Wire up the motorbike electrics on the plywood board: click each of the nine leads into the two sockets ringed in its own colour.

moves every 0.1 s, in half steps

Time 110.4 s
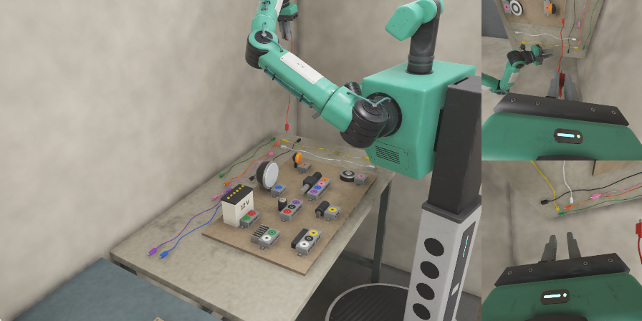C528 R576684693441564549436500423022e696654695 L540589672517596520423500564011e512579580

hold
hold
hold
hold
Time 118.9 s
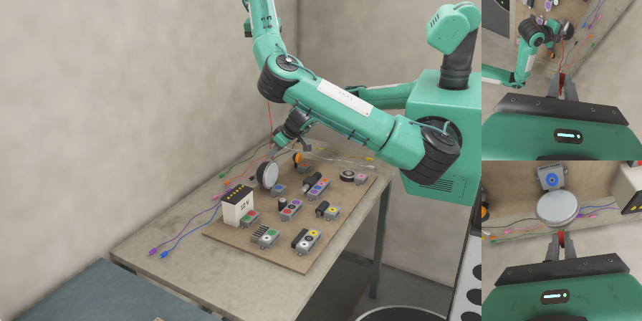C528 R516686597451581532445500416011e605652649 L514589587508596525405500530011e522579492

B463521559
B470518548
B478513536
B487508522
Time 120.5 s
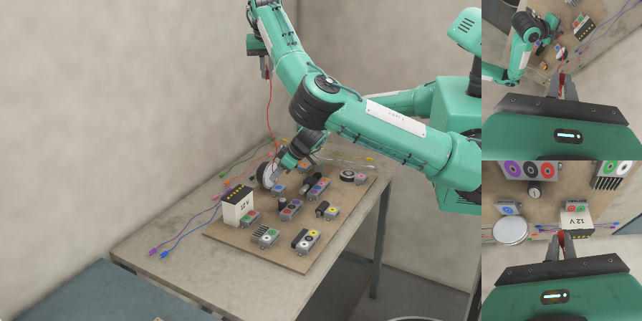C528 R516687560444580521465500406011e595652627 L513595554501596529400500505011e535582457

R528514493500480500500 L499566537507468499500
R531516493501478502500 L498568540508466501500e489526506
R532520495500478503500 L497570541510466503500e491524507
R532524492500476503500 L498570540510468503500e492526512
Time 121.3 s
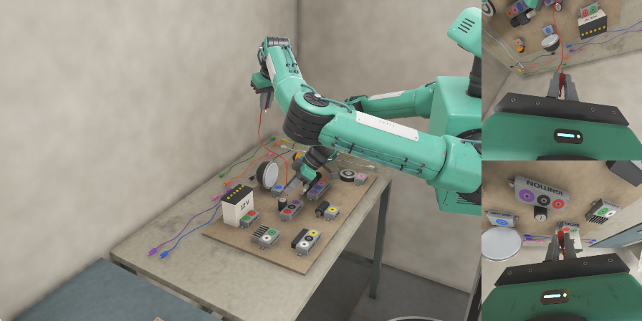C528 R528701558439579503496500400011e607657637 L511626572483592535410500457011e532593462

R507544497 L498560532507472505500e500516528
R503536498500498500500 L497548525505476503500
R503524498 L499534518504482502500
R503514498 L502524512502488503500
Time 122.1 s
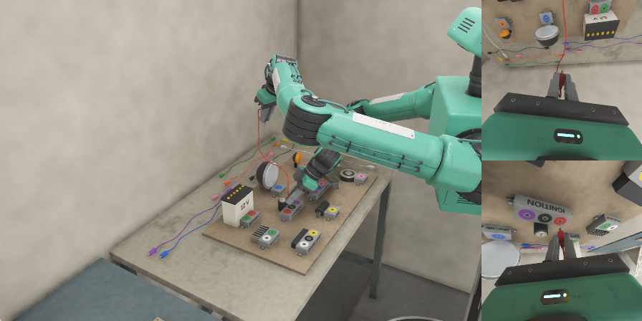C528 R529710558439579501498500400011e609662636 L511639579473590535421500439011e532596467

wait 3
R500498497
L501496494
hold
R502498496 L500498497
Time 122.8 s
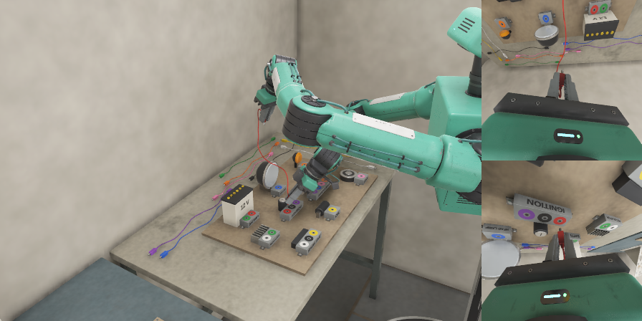C528 R528710558439579501498500400011e609661636 L510639579473590535421500439011e532596467

hold
hold
R503512498
R502526499
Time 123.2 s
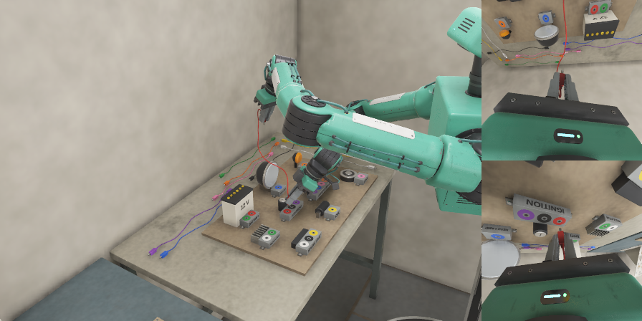C528 R528710557439579501498500400011e609662636 L510639579473590535421500439011e532596467

R493528498
R485522497
R490518497
R502514496
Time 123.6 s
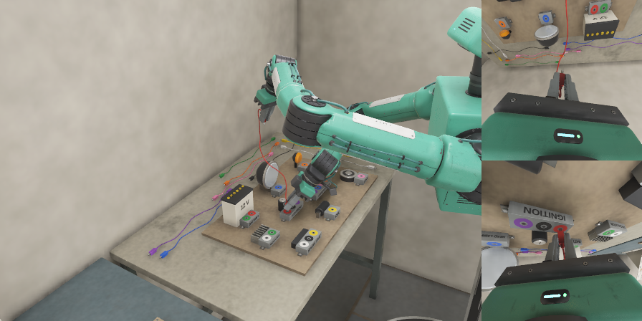C528 R527716558439580501498500400011e609664635 L510639579473590535421500439011e532596467

hold
R502508499
hold
hold
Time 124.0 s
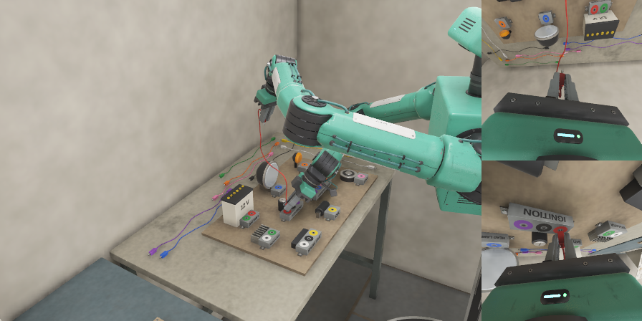C528 R527717558439579501498500400011e610664635 L510639579473590535421500439011e532596467

hold
R500518497
R502528499
R502524499
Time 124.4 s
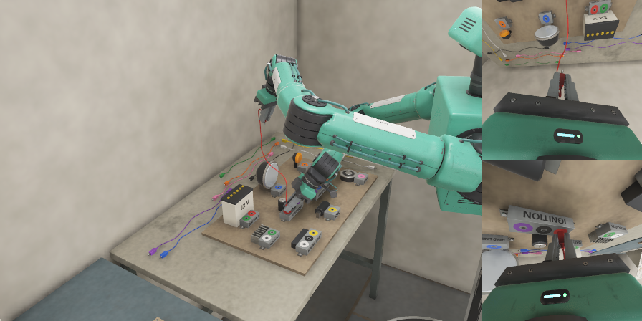C528 R527718558438578501498500400011e610665634 L511638579473590535421500439011e532596467

hold
hold
R502508499
R502498499
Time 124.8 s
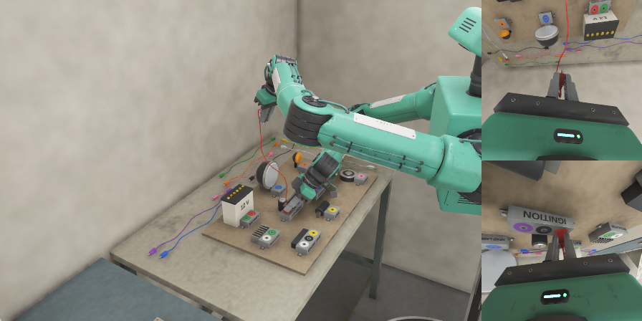C528 R527718558438579501498500400011e610665635 L510639579473590535421500439011e532596467

R502496499
hold
hold
hold
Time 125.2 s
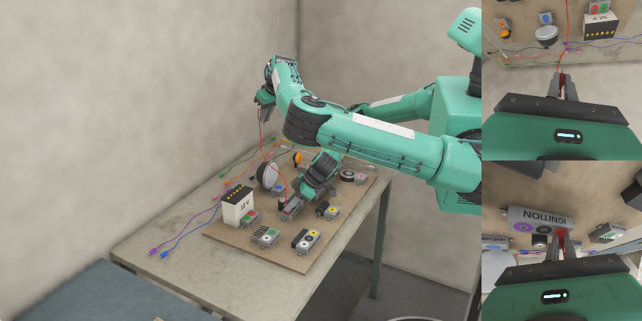C528 R527718558439579501498500400011e610665635 L510639579473590535421500439011e532596467

hold
R502496499500500500511
hold
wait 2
R503496498 L500500497
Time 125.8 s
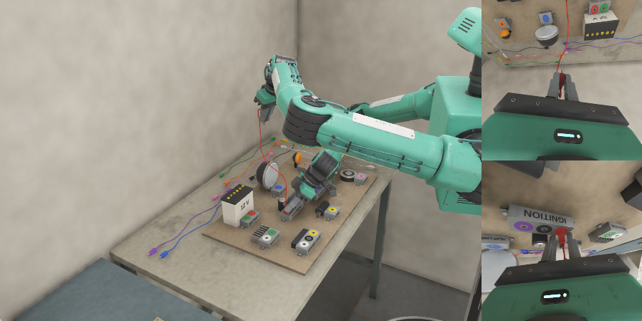C528 R527717558439579501498500400022e610665635 L510639579473590535421500439011e532596467

R513480497 L497516502503500500500
R524462501502502499500 L492536509505500503500
R537444511502506496500 L487556516507500505500
R546434525501510492500 L482568519509500508500e493538511
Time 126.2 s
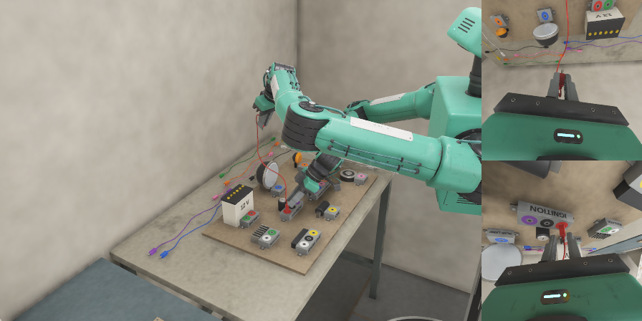C528 R531710559440580503496500400022e611661637 L508646581471588537421500439011e531601468

R549432543499514486500 L479580519512500508500e492544506
R551434557498520481500 L480590513512498508500
R550438565498524478500 L479594499512498508500
R546442571497526477500 L479590481512500508500
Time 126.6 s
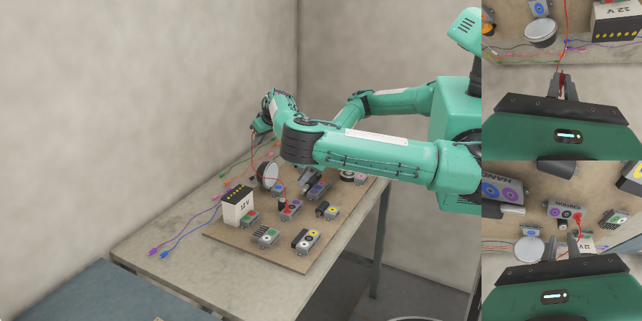C528 R541698568449586508485500401022e616652644 L504662585467584543421500439011e529611468

R546452576495528478500 L485582453509500508500e486548447
R545460579495528481500 L492570432508500507500e487536436
R548472582495530481500 L498558417507500505500e489532422
R546482583495530484500 L500552410e492532417
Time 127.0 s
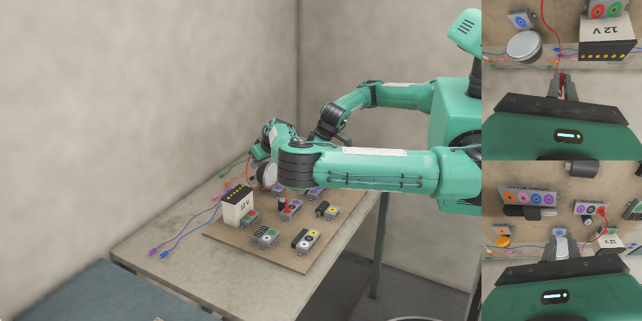C528 R551689585465593513465499406022e627645652 L501680575462579549421500439011e526620454

R538490577496528488500 L498554414502500503500e496530424
R533498563497524490500 L498566424
R523500548497518493500 L495574445503500500500
R514498530499512496500 L493578465
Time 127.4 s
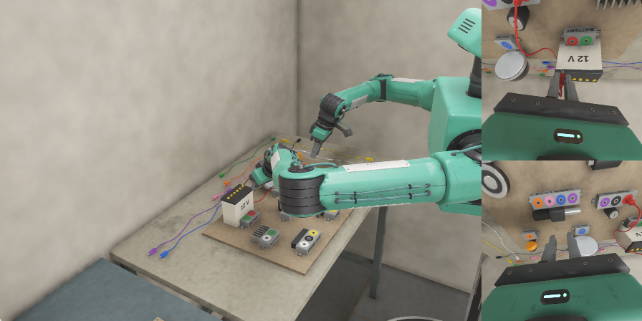C528 R559687600476596515448500415022e639642657 L500693558461577550421500439011e525628439

R508498514 L493572485
L493560498e503534513
L497542502
L498524501
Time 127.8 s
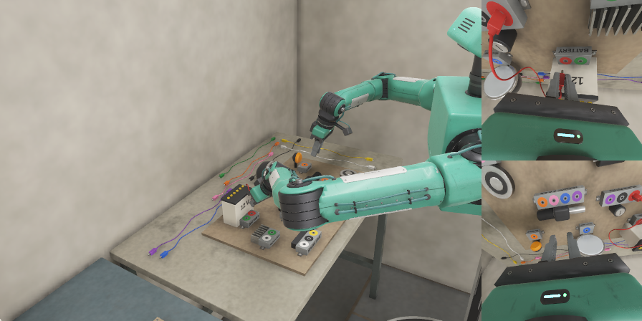C528 R560687603477596515444500417022e640641657 L498708556461577551421500439011e526635440

L500512500
hold
L500498497
hold
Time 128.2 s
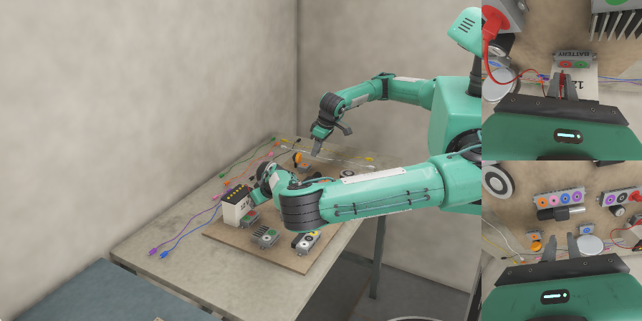C528 R560687603477596515445500417022e640641657 L497710556461577551421501439011e526637440

hold
hold
L499510493
L495520491500500503500
L490524497
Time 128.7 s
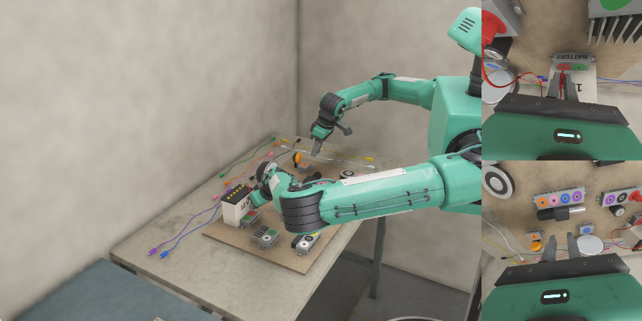C528 R560687603477596515445500417022e640641657 L497712555460577551421500439011e526638440

L491522507
L495518507
L500514497
L500512497
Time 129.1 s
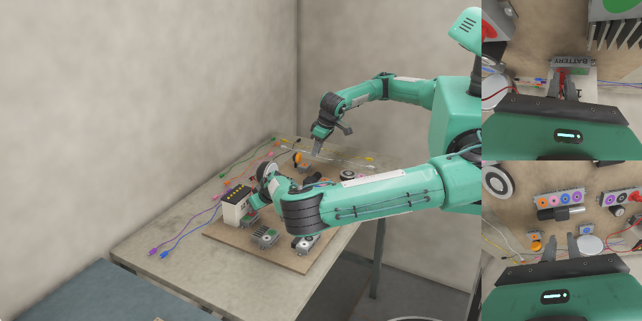C528 R561687603477596515445500417022e640641657 L496716556460576551421499439011e527641442

L500510497
L500510497
hold
hold
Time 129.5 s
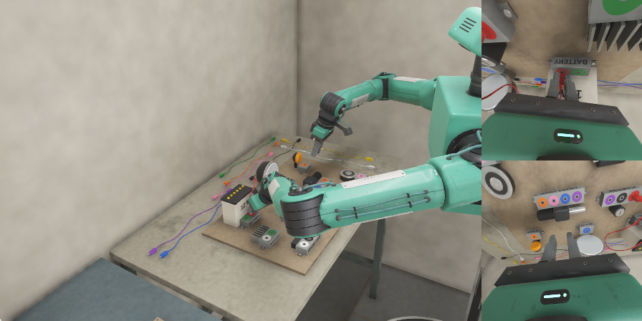C528 R560687603477596515445500417022e640641657 L496716556460576551421500439011e527641441

hold
hold
L500520497
L500530497e502510512
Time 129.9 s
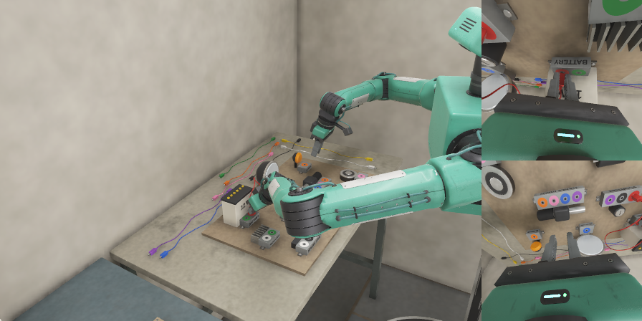C528 R560687603477596515445500417022e640641657 L496716556460576551421500439011e527642441

L500528497
hold
hold
hold
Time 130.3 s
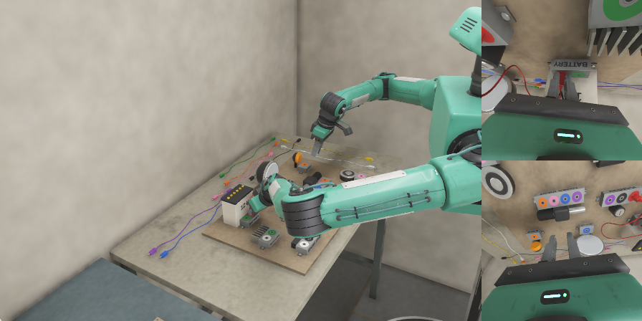C528 R561687603477596515445500417022e640641657 L496717556460575552421500439011e527642442

L500510497
L502500499
L502496499
hold
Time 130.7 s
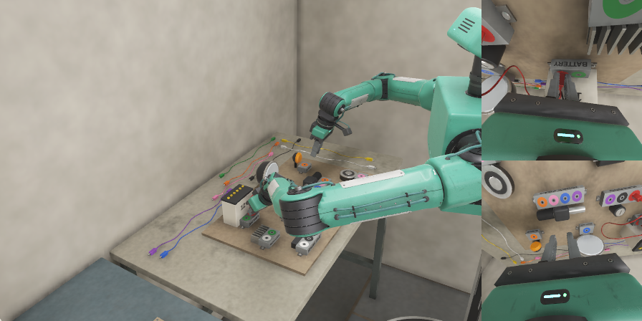C528 R560687603478596515445500417022e640641657 L496717556461577551421500439011e527641442

hold
L502496499500500500511
hold
hold
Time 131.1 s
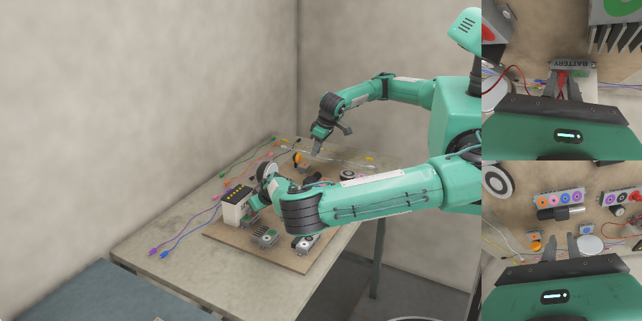C528 R560687603477596515445500417022e640641657 L496717556461577551421500439022e527641442

hold
L507488492
L513468482
L518444475496500498500
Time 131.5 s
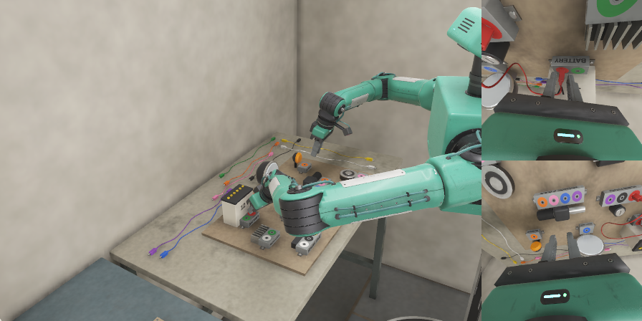C528 R560687603477596515445500417022e640641657 L497713554461577550421500439022e526639440

L522420473493500495500e494438479
L519412479491500492500e494426492
L512416486487500490500
L507430492487500490500
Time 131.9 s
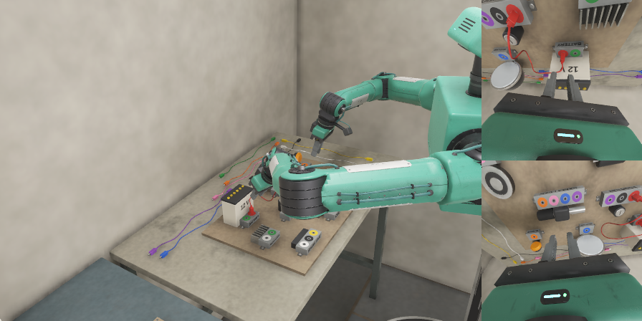C528 R560687603477596515445500417022e640641657 L500695550465583544421499439022e525625437

L503450498491500492500
L500470497493500495500
hold
hold
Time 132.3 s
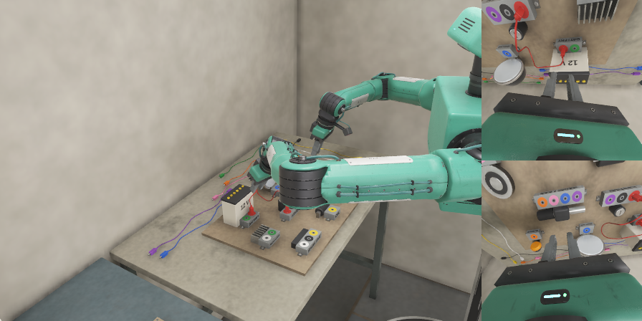C528 R560687603477596515445500417022e640641657 L500690550468585541421499439022e525620438

hold
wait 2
B500502497
B501508487
B503517472
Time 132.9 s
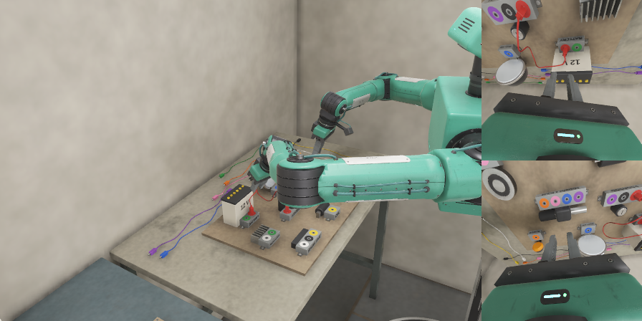C528 R562687604478596516442500418022e642641657 L501690553469585541419499441022e524620439

B505525458
R498498494500500500500 L501498494 B506532446
R499498496 B507537437
B508541431
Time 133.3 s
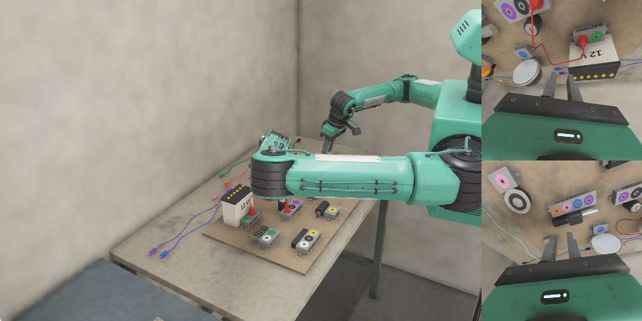C528 R574687606481596519429500429022e660641646 L505690566476585546411499455022e510620449

B509543427
B509543427
B508541430
B507537437
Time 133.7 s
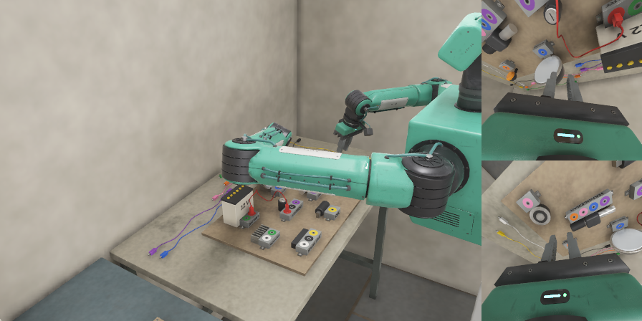C528 R589687607485596523416500446022e682641627 L513690582486585550403499475022e493620467

B506532445
B505525457
B503517470
B501509485
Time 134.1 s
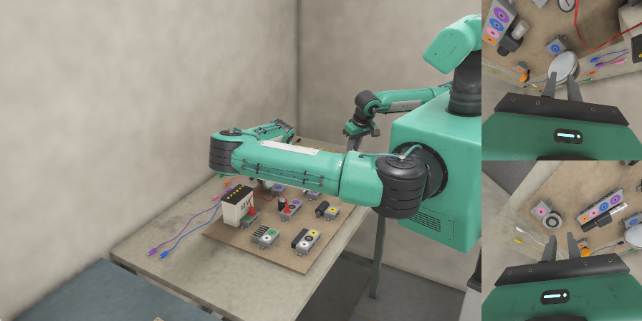C528 R597687606488596524410500456022e694641614 L519690590492585551401499486022e485620480

hold
hold
hold
hold
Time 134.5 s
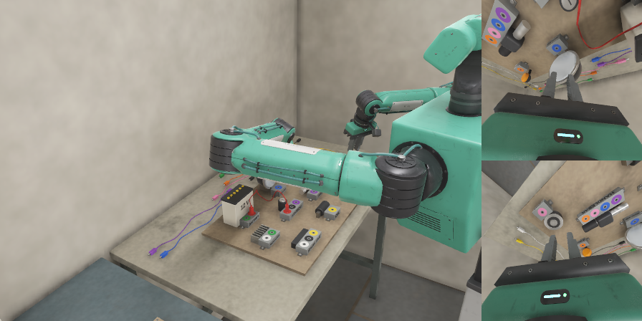C528 R598687606488596524410500456022e694641613 L519690590492585551401499486022e485620481

hold
hold
hold
hold
R502492512503494500500 L478498489496504498500
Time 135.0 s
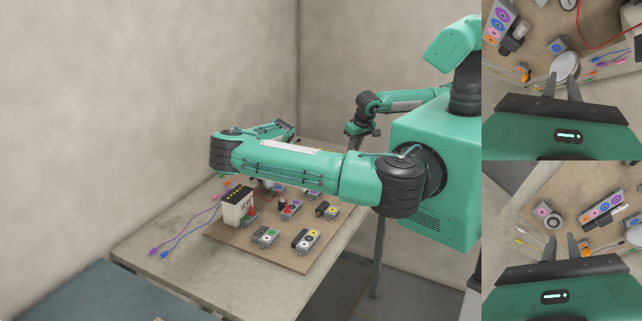C528 R597687606488596524410500456022e694641613 L519690590492585551401499486022e485620481

R501486527505488503500 L454496478489508496500
R501480543508482507500 L429496469482510497500
R501478553509480505500 L414496463478514497500
R503476562511476507500 L404496459473516498500e493492482
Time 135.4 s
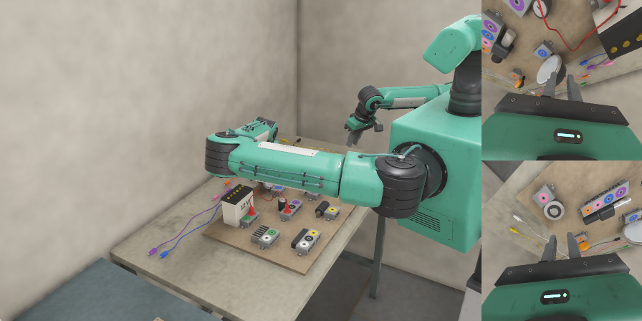C528 R598684613483595527415500447022e700638611 L508690586497590543400500493022e482619475

R502476563511476507500 L403498455472516500500
R504476556511478507500 L403498452470518501500
R502478544508482507500 L406498450467518501500
R501484530505486506500 L412500447468518502500e506498521
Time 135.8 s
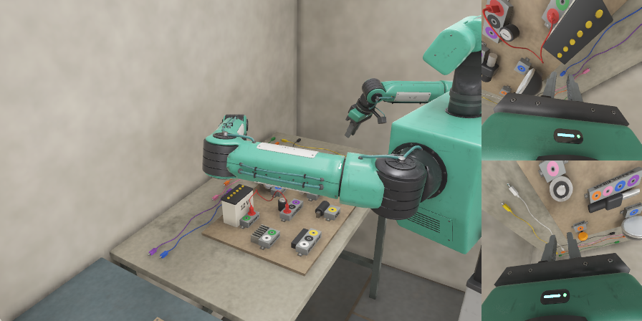C528 R599679627473591530426500432022e706636609 L484689576502598520400500507022e481618473

R501490520504492505500 L419502447467518503500e510496525
R502494509503496500500 L426502446467518506500e512498524
L433504446467518506500e512504528
L439506446468518508500e513502533
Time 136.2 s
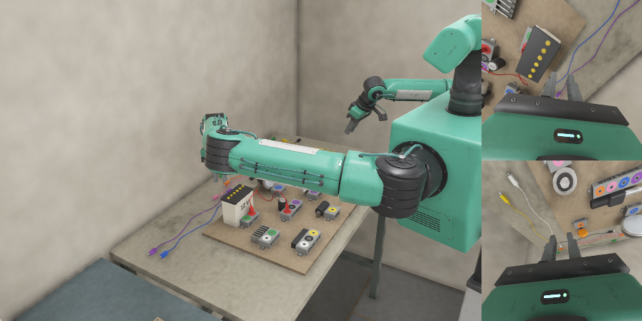C528 R599678630470591530429500429022e708635609 L468690565499600495402500521022e483617477

L442506447468516508528e515504532
R500498497 L448504447468516511500e515504532
L452506446468518511500e515502529
L453506445469518512500
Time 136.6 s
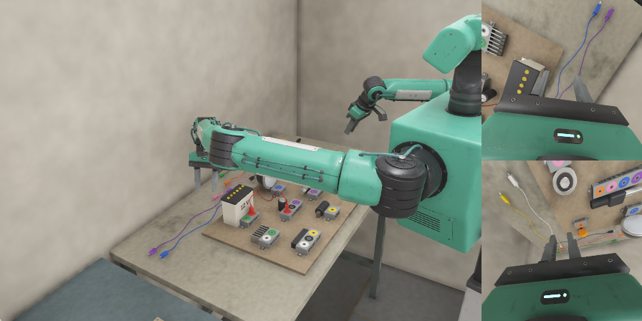C528 R599678630470591530429500429022e708635609 L456692554491596472406500533050e485617482

L455506447469516512500
L453506445467516513500
L455508444468516515500
L456510445471518515500
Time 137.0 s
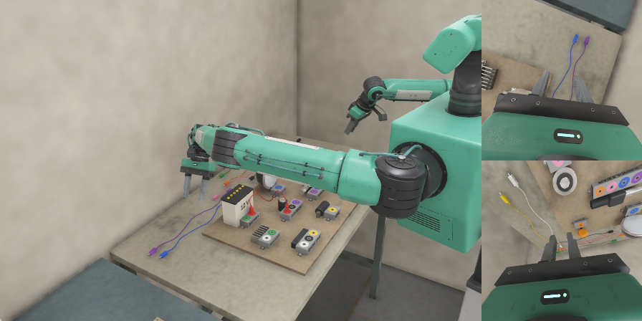C528 R599678630470591530429500429022e708635609 L447694545479587455410500543050e487619484

L453514445471518515500
L452520443470516517500e508518514
L452528443471516518500
L452544443474516518500e502546499
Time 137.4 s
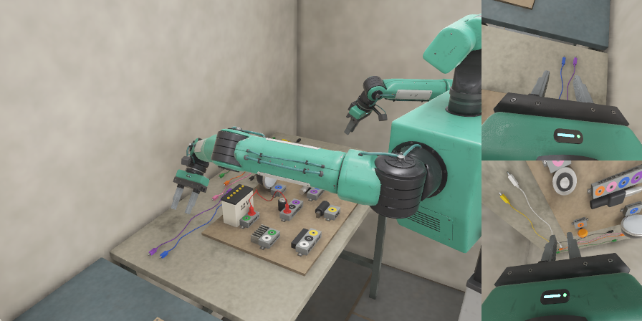C528 R599678630470591530429500429022e708635609 L435698532461570440417500555050e487621485

L455562444477514516500e502564499
L464570455484510512500e505572496
L478568469492506506500e508570501
L489556480497502502500
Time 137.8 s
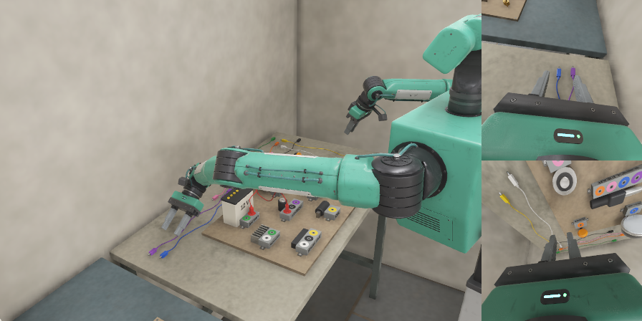C528 R599678630470591530429500429022e708635609 L427713523450558435421500561050e487635484

L495534491
L499516496
hold
hold
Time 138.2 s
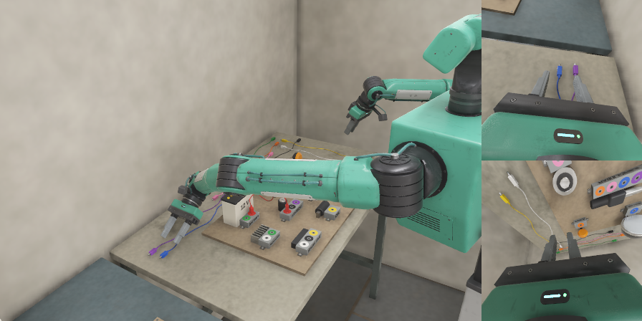C528 R599678630470591530429500429022e708635609 L426718522450557435421500561050e488639484

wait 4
L503498498
hold
hold
hold
L496504488500498500470
L490510478500496500500
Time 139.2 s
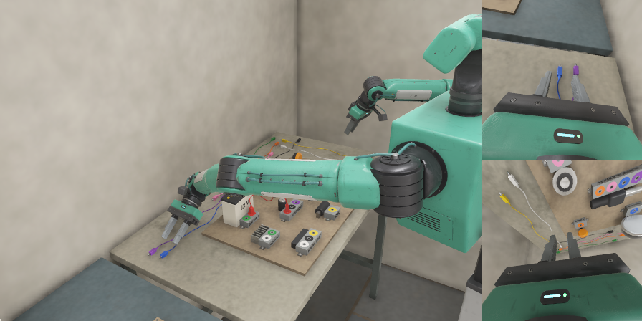C528 R599678630470591530429500429022e708635609 L426718522450557435421500561041e488639484

L484516467500494500500
L481520464500494500500
L483526470500496500500
L488528479501496502500
